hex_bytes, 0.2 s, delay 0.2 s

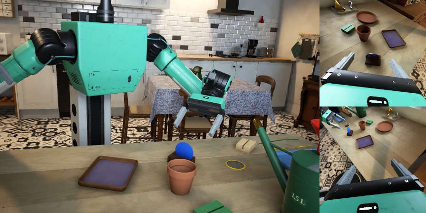R -450 151 698, 71 65 -27, -34 -3 -94, 110. L 120 275 767, -45 59 -68, -84 0 55, 110. Base. Camera 379, 1 27 96, 100 -5 0

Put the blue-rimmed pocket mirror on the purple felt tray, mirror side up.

80080080080080080000077380F8D88188027F81D0800800800
